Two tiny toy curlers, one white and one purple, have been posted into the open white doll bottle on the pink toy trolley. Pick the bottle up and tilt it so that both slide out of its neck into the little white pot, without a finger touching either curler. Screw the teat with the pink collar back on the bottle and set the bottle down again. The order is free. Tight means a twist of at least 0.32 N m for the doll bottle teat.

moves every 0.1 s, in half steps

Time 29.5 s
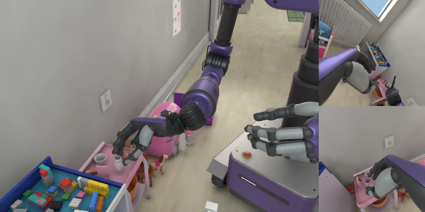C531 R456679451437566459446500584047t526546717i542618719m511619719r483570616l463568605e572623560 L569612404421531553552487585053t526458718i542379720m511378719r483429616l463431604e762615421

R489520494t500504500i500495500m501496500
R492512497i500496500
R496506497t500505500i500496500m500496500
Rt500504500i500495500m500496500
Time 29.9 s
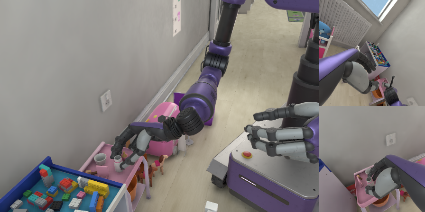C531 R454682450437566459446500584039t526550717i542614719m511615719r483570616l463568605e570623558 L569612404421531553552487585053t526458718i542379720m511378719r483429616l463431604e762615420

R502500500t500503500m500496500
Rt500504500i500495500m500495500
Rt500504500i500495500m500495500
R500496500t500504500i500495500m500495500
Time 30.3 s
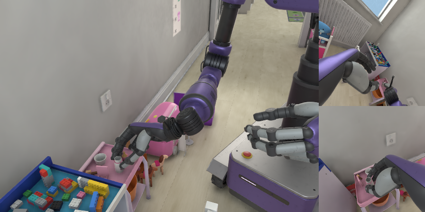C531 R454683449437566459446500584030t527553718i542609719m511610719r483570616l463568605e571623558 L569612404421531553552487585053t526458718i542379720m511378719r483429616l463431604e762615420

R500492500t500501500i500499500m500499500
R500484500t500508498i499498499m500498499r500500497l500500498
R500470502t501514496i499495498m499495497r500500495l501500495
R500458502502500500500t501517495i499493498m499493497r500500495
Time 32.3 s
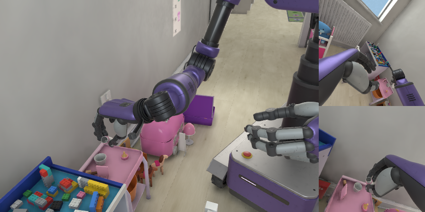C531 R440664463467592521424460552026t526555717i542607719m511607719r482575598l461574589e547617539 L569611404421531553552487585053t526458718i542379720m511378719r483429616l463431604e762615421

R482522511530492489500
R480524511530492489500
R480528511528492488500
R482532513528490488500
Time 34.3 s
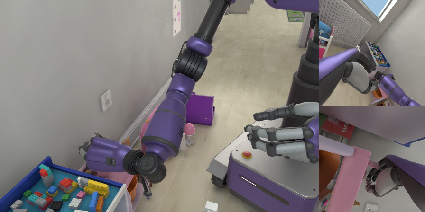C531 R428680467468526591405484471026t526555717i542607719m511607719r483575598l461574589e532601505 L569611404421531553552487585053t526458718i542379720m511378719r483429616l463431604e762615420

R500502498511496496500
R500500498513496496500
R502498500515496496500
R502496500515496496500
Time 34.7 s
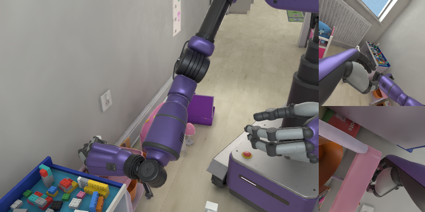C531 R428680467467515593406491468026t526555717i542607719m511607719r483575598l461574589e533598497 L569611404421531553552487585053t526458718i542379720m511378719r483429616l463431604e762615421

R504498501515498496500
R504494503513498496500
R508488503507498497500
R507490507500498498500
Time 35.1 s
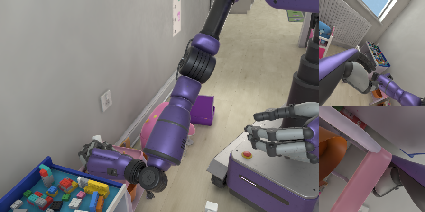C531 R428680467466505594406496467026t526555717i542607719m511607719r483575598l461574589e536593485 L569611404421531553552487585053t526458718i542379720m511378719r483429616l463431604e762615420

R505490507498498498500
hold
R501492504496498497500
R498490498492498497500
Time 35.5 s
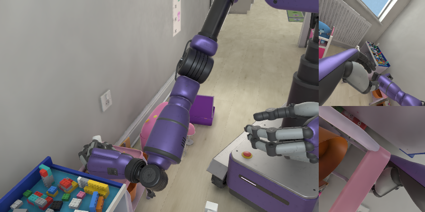C531 R428680466465507593406497465026t526555717i542607719m511607719r483575598l461574589e535596492 L569612404421531553552487585053t526458718i542379720m511378719r483429616l463431604e762615420

R502482498490500496500
R502476502488500496500
R502470502485500495500
R500468502483502495500e483504530
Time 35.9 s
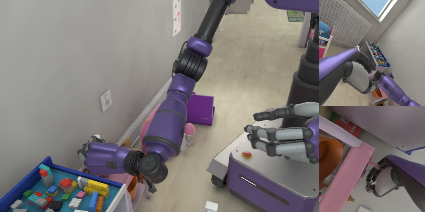C531 R428677465464519592407498464026t526555717i542607719m511607719r483575598l461574589e531602508 L569612404421531553552487584053t526458718i542379720m511378719r483429616l463431604e762615420

R500468500485502495500e482498513
R500474500487504496500e489496502
R500482500492504497500
R500490500
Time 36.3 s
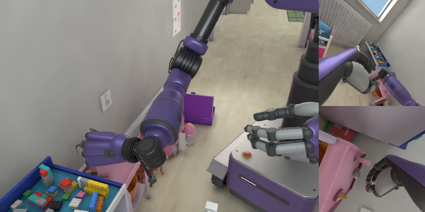C531 R428672465466531589406498465025t526555717i542607719m511607719r483575598l461574589e528604518 L569611404421530553552487584053t526458718i542379720m511378719r483429616l463431604e762615420

R502498500502502502500
hold
hold
hold
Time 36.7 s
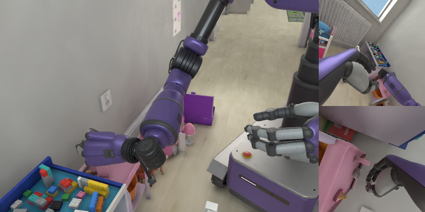C531 R428672465466531589406497465025t526555717i542607719m511607719r483575598l461574589e528604517 L569611404421531553552487585053t526458718i542379720m511378719r483429616l463431604e762615420

R500496502502500500500
hold
R502496502
hold
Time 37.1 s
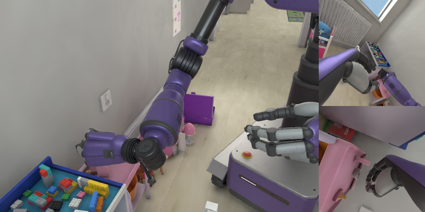C531 R428672465466530589406498465025t526555717i542607719m511607719r483575598l461574589e528604517 L569612404421531553552487585053t526458718i542379720m511378719r483429616l463431604e762615420

hold
hold
R508490499
R515480496498500502500
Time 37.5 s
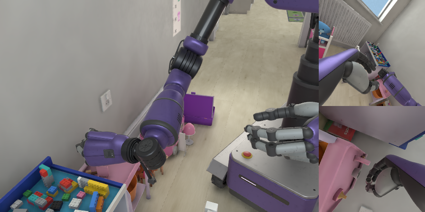C531 R429671465466530589406498465025t526555717i542607719m511607719r483575598l461574589e529604517 L569612404421531553552487585053t526458718i542379720m511378719r483429616l463431604e762615420

R523472496491498505500
R525470496487496506500
R525470496481494507500
R522470500476494510500
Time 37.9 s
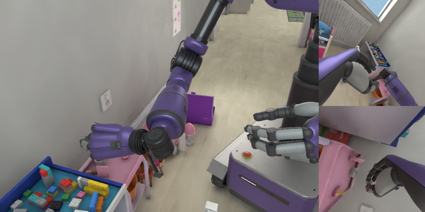C531 R434666463461539584408490462026t526555717i542607719m511607719r483575598l461574589e530607528 L569612404421531553552487584053t526458718i542379720m511378719r483429616l463431604e762615420

R522474502472492512500e504512549
R520478503471492514500
R517478505471492514500
R515478505471492514500
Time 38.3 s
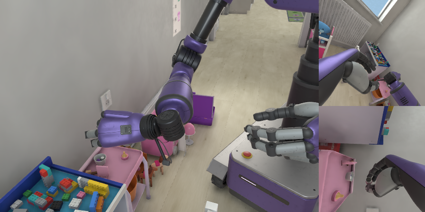C531 R438661462451554568413473459026t526555717i542607719m511607719r483575598l461574589e532610545 L569612404421530553552487584053t526458718i542379720m511378719r483429616l463431604e762615420

R517478505469494513500
R519476505469494513500
R524474504469494513500
R526472502469494513500e510500540
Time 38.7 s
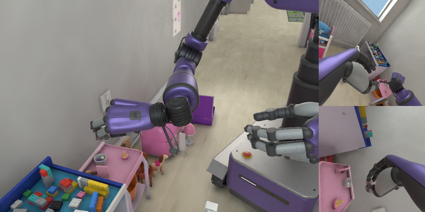C531 R442657462442565549419455463026t526555717i542607719m511607719r483575598l461574589e536612560 L569611404421530553552487584053t526458718i542379720m511378719r483429616l463431604e762615420

R526472502470494511500
R526472502470494511500
R528470504468494511500
R528470503468492509500
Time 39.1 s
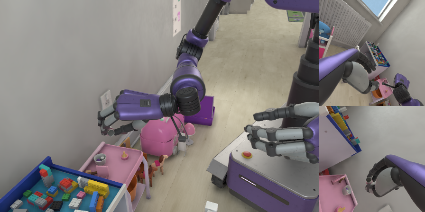C531 R447651461434570527425440472026t526555717i542607719m511607719r483575598l461574589e539611574 L569612404421531553552487584053t526458718i542379720m511378719r483429616l463431604e762615420

R526470502468492509500
R528472503466492509500
R528472504466492507500
R528472504466492507500
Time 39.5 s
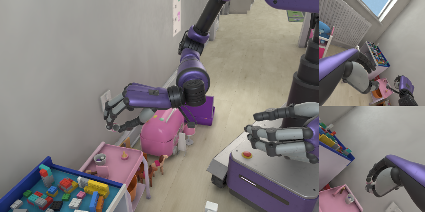C531 R453644459430571503430431484026t526555717i542607719m511607719r483575598l461574589e542609587 L569611404421530553552487584053t526458718i542379720m511378719r483429616l463431604e762615420

R528470503467490505500e504488539
R530472501467488505500e502486539
R530470503467488503500e504484537
R530472501467488501500e504484535
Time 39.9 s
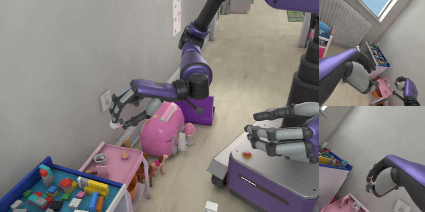C531 R460637458429567478432426496026t526555717i542607719m511607719r483575598l461574589e544605599 L569612404421531553552487584053t526458718i542379720m511378719r483429616l463431604e762615420

R528472501467488501500
R530472501468488499500
R530472503466486497500
R530470501466484497500
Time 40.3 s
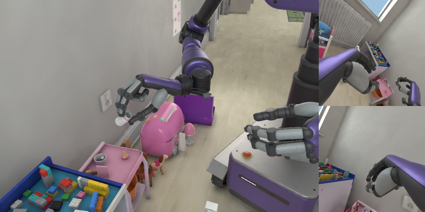C531 R466630456433559454431428508026t526555717i542607719m511607719r483575598l461574589e545599609 L569611404421530553552487584053t526458718i542379720m511378719r483429616l463431604e762615420

R530472501468484497500
R528476501472486496500
R518484499482492497500
hold
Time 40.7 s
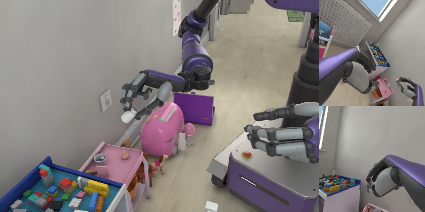C531 R472625455441550437427433515026t526555717i542607719m511607719r483575598l461574589e545594617 L569611404421531553552487584053t526458718i542379720m511378719r483429616l463431604e762615420

R500500500500500500500
hold
R502496500498498500500
R514486500488492496500
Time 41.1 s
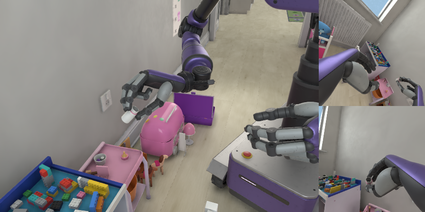C531 R473625455441549436427433515026t526555717i542607719m511607719r483575598l461574589e544594617 L569612404421531553552487585053t526458718i542379720m511378719r483429616l463431604e762615420

R524478500477486492500
R531474499471482489500e480474521
R531474499471480489500
R529474497472480487500
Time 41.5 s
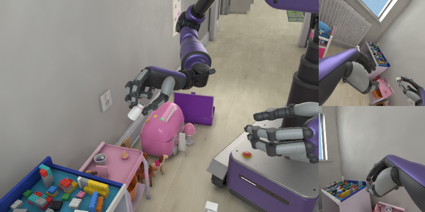C531 R479619453454539420420442518026t526555717i542607719m511607719r483575598l461574589e541587624 L569612404421531553552487585053t526458718i542379720m511378719r483429616l463431604e762615420

R529476497472480485500 Lt500499500i500501500m500502500
R529478497474480484500 L500498502497500504500t500496500i500502500m500501500r500500499
R529478497477480482500 L495494503496500510500t500499500i500501500m500502500r499500500
R529478497479480482500 L491492507495502517500
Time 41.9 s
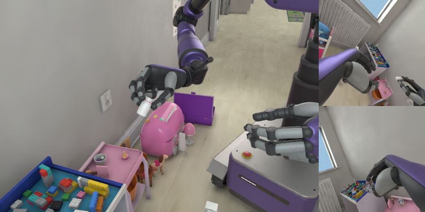C531 R487613451472526408411457515026t526555717i542607719m511607719r483575598l461574589e538581629 L568611404420529553552491585049t526455718i542380720m511379719r483429615l463431604e762615420

R529478497479480482500 L486492510492502523500t500501500
R529478495479480480500 L484490512491502529500
R529478495481480479500 L482488511491504533500
R528480492481480477500 L480490509490504535500
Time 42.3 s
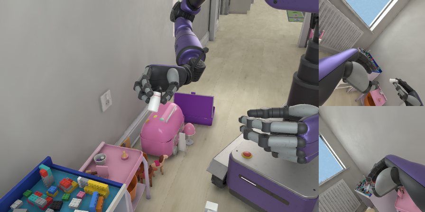C531 R495608449490513401404474506026t526555717i542607719m511607719r483575598l461574589e534575632 L564608407417515553555509583050t526456718i542380720m511380719r482430616l462431604e763614413

R528482492482478475500e470480497 L480492509490504535500
R529484495484480475500e470478497 L480494511491504533500
R529482495486480475500e474482496 L478496511491504533500
R530482493488480474500 L478496511491504533500
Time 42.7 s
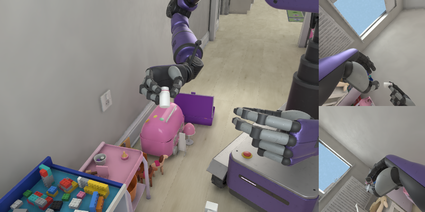C531 R502603447507499400400493493026t526555717i542607719m511607719r483575598l461574589e529569633 L559605409416496555551532580050t526456718i542380720m511380719r482430616l462431604e756615401

R528486492488480474500 L476500510491506533500
R530484493488482474500 L474498510489506533500
R530486493490482472500 L472502510489506531500
R530484493493482470500 L474504512489508531500
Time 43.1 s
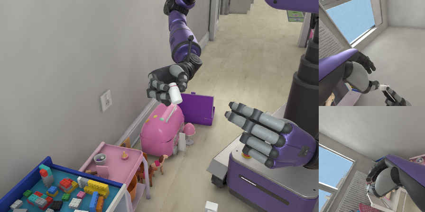C531 R510600445519487403403514479026t526555717i542607719m511607719r483575598l461574589e526566633 L554604411421479557541551576050t526456718i542380720m511380719r482430616l462431604e740619394

R530486491493482470500 L472506510489508531500
R532486491493482470500 L470506509487506530500
R532486491495482471500 L469504513487506528500
R532488491496484473500 L469498519490506525500
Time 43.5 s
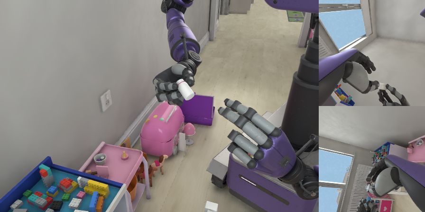C531 R517596443527475407413536465026t526555717i542607719m511607719r483575598l461574589e522563633 L549605413430464562528567569050t526456718i542380720m511380719r482430616l462431604e717621391

R532490489498486475500t503516496m500494498 L465492527491506517500
R531494487497488481500 L465488529494504509500
R529498484498490488500 L469484527497504504500
R522504487501494494500 L478488521498502500500
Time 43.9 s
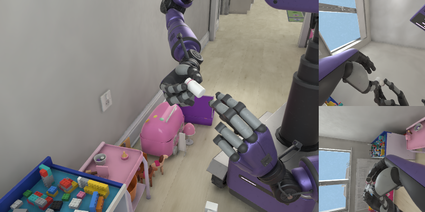C531 R524594440531468410424548457026t527555718i542607719m511607719r483575598l461574589e522564631 L542602419436459565522572566050t526456718i542380720m511380719r482430616l462431604e702621393

R513504492502498498500 L488490514
R507502495 L495494507
hold
hold
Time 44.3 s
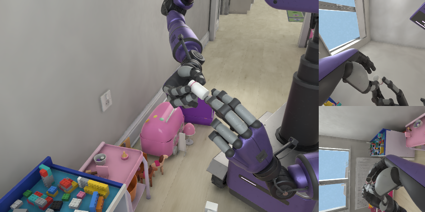C531 R526595438531468410425549456026t527555718i542607719m511607719r483575598l461574589e523566630 L540601421436460566522572566050t526456718i542380720m511380719r482430616l462431604e701621393

hold
hold
hold
hold
R500500502
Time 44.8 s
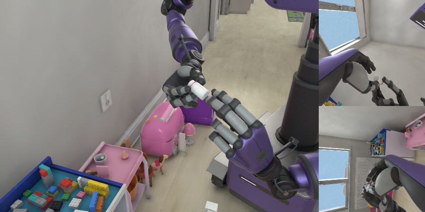C531 R526595438531468410425549456026t527555718i542607719m511607719r483575598l461574589e522566631 L540601421436460566522572566050t526456718i542380720m511380719r482430616l462431604e701621393

hold
hold
hold
L497496504498500498500t500498500i500502500
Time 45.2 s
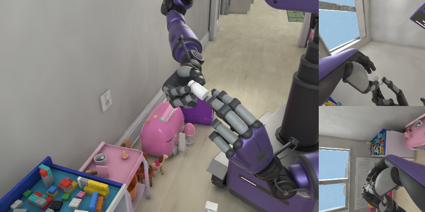C531 R525595438531468410425549456026t527555718i542607719m511607719r483575598l461574589e522566631 L540601421436460566523572566050t526456718i542380720m511380719r482430616l462431604e701621393

L495494507496502497500t501491498i499505499m499503499r500500497l501500498
L490490511494502497500t500498500i500502500m500501500r501500500l501500500
L486490512493502495500t501491498i499505499m500505499r500500497l501500498
L485488518493504495500t499502501i501500500m500501501r500500501l500500501
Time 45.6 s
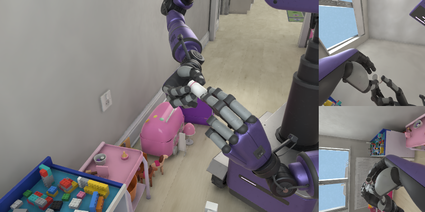C531 R525595438531468410425549456026t527555718i542607719m511607719r483575598l461574589e522566631 L537600424436465569526574562039t527449716i541385719m511383718r483430614l463431603e701620391

L483488519494502497500t500497500i500503500m500501500r500500499l501500500
Rt501516495i498491497 L485490518t500491498i500505499m500504499r500499496l500499497
L490492515498500500500t500499500i500503500m500503500r500500501l501500501
L492492511t500500501i500503500m500503501
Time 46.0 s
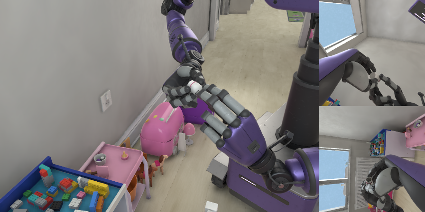C531 R525595438531468410425549456025t527556717i542607719m511608719r483575598l461574589e522566631 L534598427437467570527575560032t527446716i541388719m511386718r483430613l463431602e699620390

L495494507t499507502i500502501m500502501
Li500503501m500504501
Li500504500m500505500
L502498500i500505500m500505500
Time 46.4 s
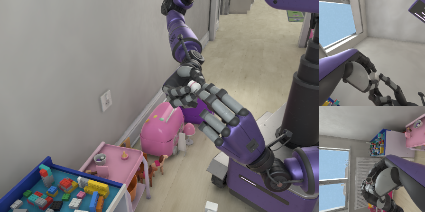C531 R525595438531468410425549456025t527556717i542607719m511608719r483575598l461574589e522566631 L533598428436467570527575560034t526451718i541392720m511390720r483430615l463431604e698620391

R502498502 Li500506500m500506500
Rt501515496 Li500505500m500500499
R502498502t501507499i499496499m500497499 Lt501497499i500501499m500501499
R499498504t500499500i500501500m500501500l500500501 Lt501489498i499503498m500504498r500500497l500500497
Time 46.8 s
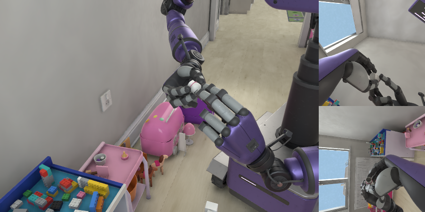C531 R526595439531469410425549456026t526555717i541607719m511608719r483575598l461574589e522565631 L533598428436467570527575560029t526450717i542395719m511392719r483430615l463431604e698620391

Rt500499500i500502500m500502500l500500501 Lt502482496i499507497m499508497r500500495l501500495
Rt500498500i500503500m500503500l501500500 Lt502482496i498508498m499509497r500500495
R497498508t501497500i500504500m500504500l501500500 Lt501488497i499507498m499507498r500500495l501499496
R493498515t500491500i500509500m500510500r500497504l501498503 Lt501487497i499508498m500508498r500499495l501499496
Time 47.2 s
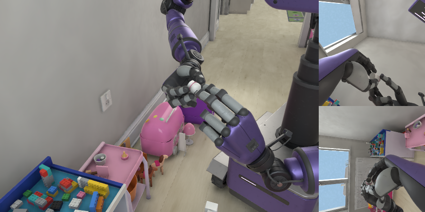C531 R525595440531468410424549457034t527552718i542611719m511612719r483575598l461574589e522564631 L533598428436467570527575560025t526446717i541396719m510394719r483430609l463431598e698620391

R487500528t500493500m500509500r500495506l500498505 Lr500499495l501499496
R479502539t500495500i500506500m500506500r500497511l501496509e473460506 Lt501485497m500508497r500499495l501499496
R475504545501496504500r500499507l501499504e465448504 Lt501485496r499499495l500499496
R473506540504494511500t500499500r500499505l502497506 Lt501484496r499499495l500499496
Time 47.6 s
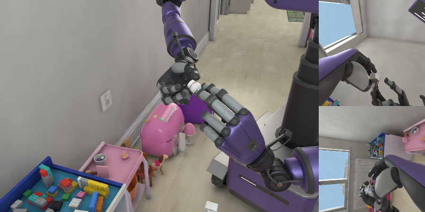C531 R520596448533471410424548456048t526545718i542619719m511619719r483571608l462570597e517554634 L533598428436467570527575560025t526447717i542396719m511394719r483429603l463429593e698620391

R477512531510490516500r500500504l502498505 Li498508497r499499496l500499496
R483516518513486520500 Lt501483495r500498497l500499497
R487520506516486525500r500500504l501500503 Lm500509496r500498498l500498498
R489524502518486525500r500500504l500500503 Lr499497498
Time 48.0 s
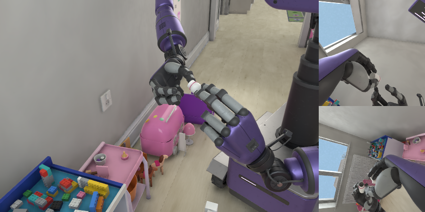C531 R517602451545487412421541454048t526545718i542619719m511619719r483571613l463568603e510542635 L533598428436467570527575560025t526446717i541396719m511394719r483427599l462427589e698620391

R492524501518484527500 Lt502482495i498509497
R492526501520484528500 Lm499509496r499497499
R488526500520486528500 Lt502481495
R488526500520488528500
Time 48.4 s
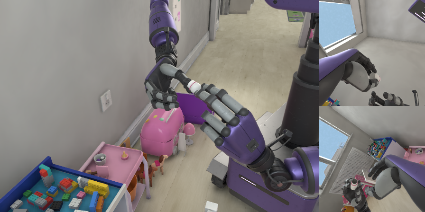C531 R515609451556509418420531449048t526545718i542619719m511619719r483571615l463568605e506536633 L533598428436467570527575560025t526446717i541396719m511395719r482425598l461427589e698620391

R488528502522488528500 Lt502480495
R486528502522488528500 Li499510497m500510496r500500499
R488528500518490525500e536562506
R488526502515492523500e557588511
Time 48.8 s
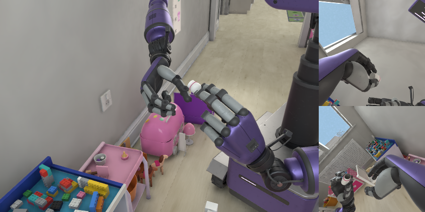C531 R513618451560533427420523445048t526545718i542619719m511619719r483571615l463568605e507538634 L533598428436467570527575560025t526446717i542397719m511395719r482425598l461427589e698620391

R483526505515494523500
R481528505517494523500
R475534504518494525500
R473538504520494528500
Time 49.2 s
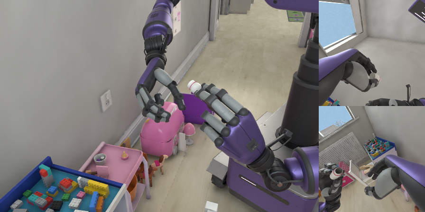C531 R507627453557553437420517442048t526545718i542619719m511619719r483571615l463568605e515550636 L533598428436467570527575560025t526446717i542397719m511395719r482425598l461427589e698620391

R471538505520494530500
R465538506520496530500
R460540508522496528500
R456542509524498528500
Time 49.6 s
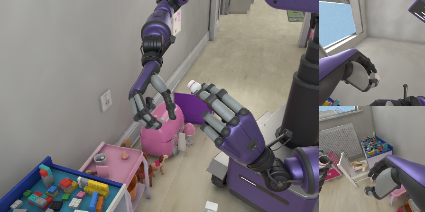C531 R498638455546574450420510441048t526545718i542619719m511619719r483571615l463568605e517557632 L533598428436467570527575560025t526446717i542397719m511395719r482425598l461427589e698620391

R451542512524500528500
R447544514524500526500
R443546513524502526500
R441548515524504526500
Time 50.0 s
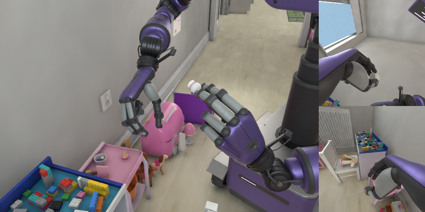C531 R484649459529589466418505443048t526545718i542619719m511619719r483571615l463568605e516565625 L533598428436467570528575560025t526446717i542397719m511395719r482425598l461427589e698620391

R437548516526506527500
R432550517526508525500
R430550517527510523500
R432550517527512521500
